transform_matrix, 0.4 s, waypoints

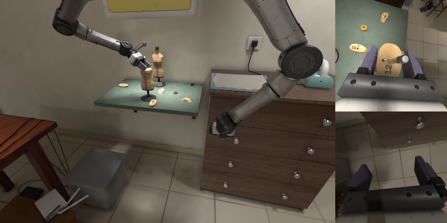R 87 -292 782, 58 0 -82, 0 -100 0, 94. L 347 197 1043, -6 -76 -64, -100 2 7, 56. Base. Camera -644 -200 1340, 83 22 -51, 24 -97 -3
right matrix: 0.817 0.002 0.577 0.087 0.002 -1.000 0.001 -0.292 0.577 0.001 -0.817 0.782; gripper: 0.094
left matrix: 0.045 -0.997 -0.061 0.347 -0.646 0.018 -0.763 0.197 0.762 0.074 -0.643 1.043; gripper: 0.056
base: 0.000 0.000 0.000

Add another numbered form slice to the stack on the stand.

right matrix: 0.817 0.002 0.577 0.087 0.003 -1.000 0.000 -0.293 0.577 0.001 -0.817 0.782
left matrix: 0.039 -0.997 -0.065 0.347 -0.649 0.025 -0.761 0.197 0.760 0.072 -0.646 1.043; gripper: 0.068
base: 0.000 0.000 0.001
